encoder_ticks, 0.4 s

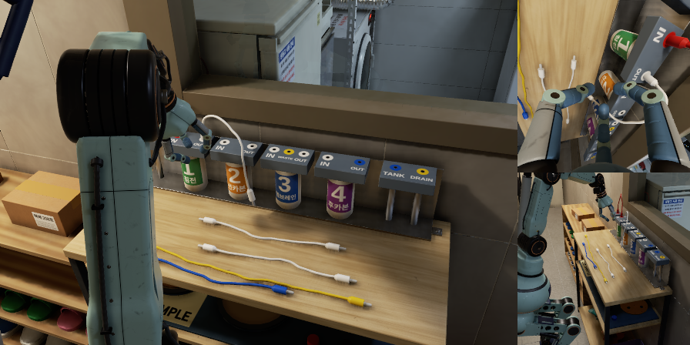R joints -29 -1 100 -26 54 55, 477 163 187, 37 -9 -93, 90 -23 38, 33, tips 0 -24 147, 21 13 146, -22 13 147. Torso joints 53. Base. Camera -277 -303 718, 76 31 -57, 34 -94 -5
1716,2039,3189,1750,2664,2670,33,0,-24,147,21,13,146,-22,13,147,53,0,0,2048

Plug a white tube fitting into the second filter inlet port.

1866,1960,3342,1829,2506,2441,33,0,-24,147,22,12,146,-22,13,147,53,0,0,2048
